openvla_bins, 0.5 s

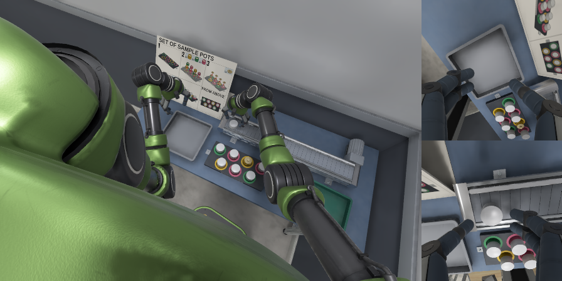R 112 -97 943, 0 42 91, 89 42 -20, 55, tips 0 -36 145, 12 35 146, -12 35 147. L -146 -146 869, 0 43 90, 85 -48 23, 53, tips 0 35 145, 12 -34 147, -12 -35 146. Base. Camera 928, 0 -42 -91

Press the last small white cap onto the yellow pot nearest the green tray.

127 135 145 128 129 130 90 128 132 129 128 123 129 128 124 128 128 128 128 128 128 128 108 128 128 128 128 128 128 128 128 128 128 128 128
